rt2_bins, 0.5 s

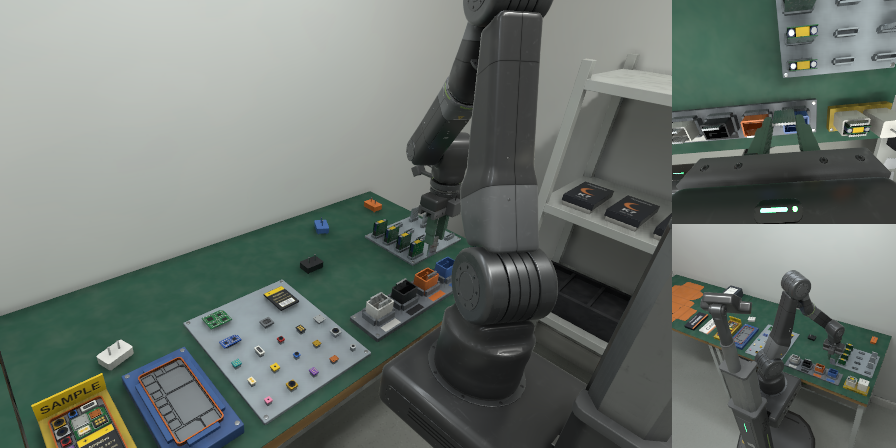R 341 -244 118, 0 -1 -100, 0 -100 1, 32. Base. Camera -154 569 643, 63 -61 -48, -66 -74 6

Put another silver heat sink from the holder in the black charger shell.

0 97 214 133 128 128 130 204 128 128 128
